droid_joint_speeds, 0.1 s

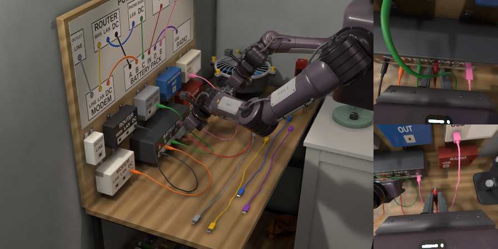R joints 36 32 -45 92 -49 -55 87, 607 -124 175, 56 8 -82, 15 -99 0, 10. L joints 42 6 -58 50 -10 -53 71, 682 56 66, 58 9 -81, 15 -99 -1, 21. Torso joints 861. Base. Camera -268 1436 1085, 48 -72 -50, -83 -55 -1

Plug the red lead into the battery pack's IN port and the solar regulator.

[0.00, 0.00, 0.00, 0.01, 0.00, -0.01, 0.01, 1.00, -0.10, 0.13, 0.01, 0.35, -0.01, -0.19, 0.03, 0.81, 0.000, 0.000, 0.000, 0.00]
